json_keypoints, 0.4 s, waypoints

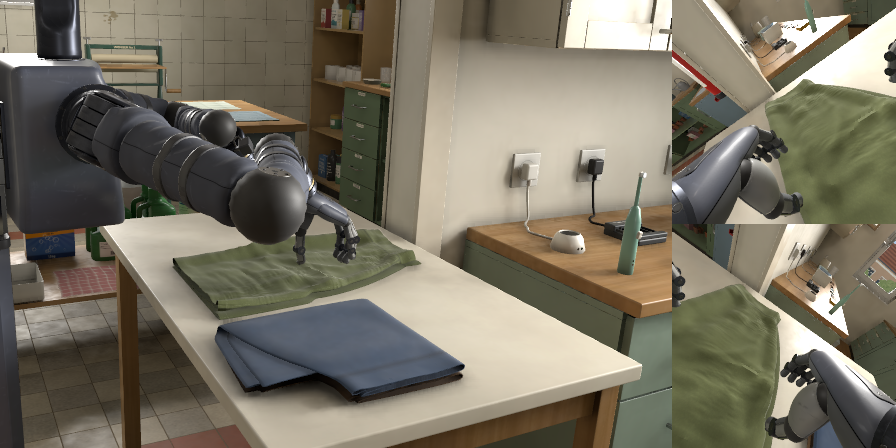R 431 -244 76, 1 8 -100, 100 -8 0, 60, tips 15 9 125, 21 84 125, 4 84 125, -13 84 122, -28 87 110. L 448 -17 75, 0 -8 -100, -100 7 0, 60, tips 15 -9 124, 21 -84 125, 4 -84 125, -13 -85 122, -28 -87 109. Base. Camera -237 -1319 502, 52 81 -28, 85 -53 5
{"right": {"points": [429.7, -254.0, 195.9, 390.9, -241.3, 76.2, 470.4, -247.3, 76.4], "thumb": [14.5, 9.5, 124.5], "index": [21.2, 84.4, 125.3], "middle": [3.9, 83.9, 125.2], "ring": [-13.0, 84.3, 122.0], "little": [-27.9, 87.4, 109.5]}, "left": {"points": [448.6, -7.1, 195.0, 408.7, -14.1, 75.3, 488.1, -19.7, 75.6], "thumb": [14.9, -9.4, 124.2], "index": [21.5, -84.1, 125.5], "middle": [3.6, -83.9, 125.2], "ring": [-12.5, -84.5, 121.7], "little": [-28.1, -87.1, 109.3]}, "base": [0.0, 0.0, 0.000]}

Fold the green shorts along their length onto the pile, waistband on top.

{"right": {"points": [428.6, -253.8, 177.9, 390.5, -240.3, 58.1, 470.2, -246.3, 58.7], "thumb": [14.6, 9.2, 124.5], "index": [21.1, 83.8, 125.3], "middle": [4.0, 84.1, 125.2], "ring": [-13.0, 84.5, 122.0], "little": [-27.7, 87.4, 109.5]}, "left": {"points": [447.1, -5.9, 178.4, 408.4, -10.5, 58.0, 488.2, -12.8, 59.0], "thumb": [14.6, -9.7, 124.2], "index": [21.4, -84.3, 125.5], "middle": [3.7, -83.7, 125.3], "ring": [-12.5, -84.7, 121.8], "little": [-28.0, -87.0, 109.3]}}
